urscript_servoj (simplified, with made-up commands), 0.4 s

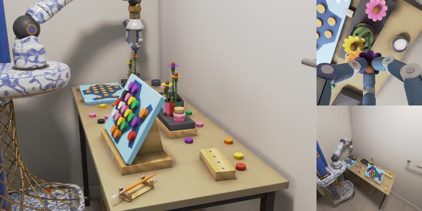R joints -25 50 1 60 0 70 30, 599 259 229, -1 0 -100, 100 -8 -1, 9, tips 0 -12 146, 11 6 146, -11 6 146. Torso joints 570. Base. Camera 141 -1730 535, 27 91 -30, 96 -28 -1
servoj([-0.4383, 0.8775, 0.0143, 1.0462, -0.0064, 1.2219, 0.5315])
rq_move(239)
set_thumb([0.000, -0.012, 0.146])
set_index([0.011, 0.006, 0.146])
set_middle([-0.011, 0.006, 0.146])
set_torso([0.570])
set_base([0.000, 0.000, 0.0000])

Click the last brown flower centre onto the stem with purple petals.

rq_move(238)
set_thumb([0.000, -0.013, 0.146])
set_index([0.012, 0.007, 0.146])
set_middle([-0.012, 0.006, 0.146])
set_base([0.000, 0.000, -0.0001])
